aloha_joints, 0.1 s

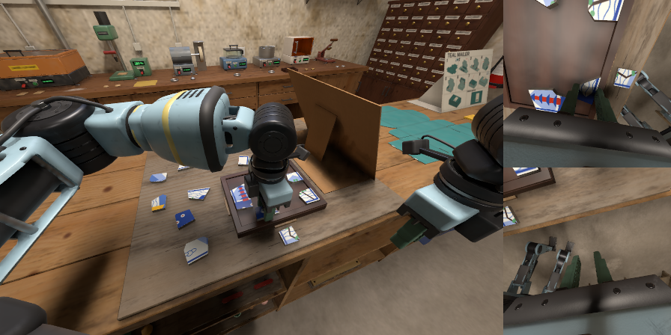R joints 135 55 -84 125 -76 99 42, 415 -229 103, 0 0 -100, 50 -87 0, 25. L joints 131 18 -90 103 96 -91 24, 467 23 50, 2 0 -100, -88 -48 -2, 30. Torso joints 299. Base. Head 10 41. Camera 230 15 388, 74 13 -66, 17 -99 0
[2.283, 0.312, -1.574, 1.791, 1.672, -1.581, 0.412, 0.27, 2.352, 0.956, -1.458, 2.186, -1.325, 1.729, 0.733, 0.23, 0.299, 0.000, 0.000, 0.000, 0.173, 0.720]

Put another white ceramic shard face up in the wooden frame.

[2.281, 0.312, -1.573, 1.787, 1.677, -1.582, 0.407, 0.41, 2.352, 0.956, -1.458, 2.186, -1.325, 1.729, 0.733, 0.23, 0.299, 0.000, 0.000, 0.000, 0.173, 0.720]
